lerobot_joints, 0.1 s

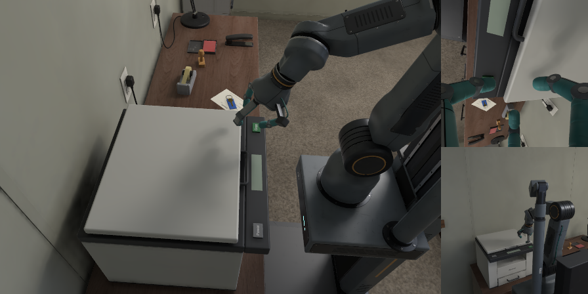R joints 2 -18 133 -20 49 5, 369 -29 370, 39 -9 -91, 88 -23 40, 59, tips 0 -38 139, 32 18 139, -33 19 139. Torso joints 530. Camera 420 573 960, 2 -64 -76, -100 -6 2
{"j1.pos": 1.7, "j2.pos": -18.4, "j3.pos": 133.4, "j4.pos": -19.7, "j5.pos": 48.6, "j6.pos": 4.5, "grip.pos": 41, "thumb_x.pos": 0.0, "thumb_y.pos": -37.6, "thumb_z.pos": 138.7, "index_x.pos": 32.4, "index_y.pos": 18.3, "index_z.pos": 139.0, "middle_x.pos": -32.8, "middle_y.pos": 18.5, "middle_z.pos": 139.3, "t1.pos": 529.9}

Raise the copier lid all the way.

{"j1.pos": -15.6, "j2.pos": -20.6, "j3.pos": 134.8, "j4.pos": -26.2, "j5.pos": 47.8, "j6.pos": 17.4, "grip.pos": 42, "thumb_x.pos": 0.0, "thumb_y.pos": -37.5, "thumb_z.pos": 139.3, "index_x.pos": 32.4, "index_y.pos": 18.3, "index_z.pos": 139.1, "middle_x.pos": -33.0, "middle_y.pos": 18.7, "middle_z.pos": 139.4, "t1.pos": 530.0}
